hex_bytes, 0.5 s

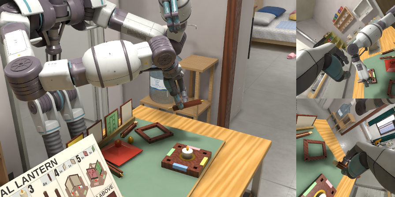R 120 544 1157, 32 93 -16, 24 8 97, 11, tips 21 39 153, 33 71 155, 8 71 154. L 96 277 1251, 18 91 -36, 13 34 93, 29, tips 21 -34 153, 33 -82 155, 9 -83 154. Base. Camera 734, 0 41 91, 100 1 0

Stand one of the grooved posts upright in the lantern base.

99970732191C48B5A3FFE8008008008008008008008008009A3639AEE800800800C08800800800800800800800800800800800800
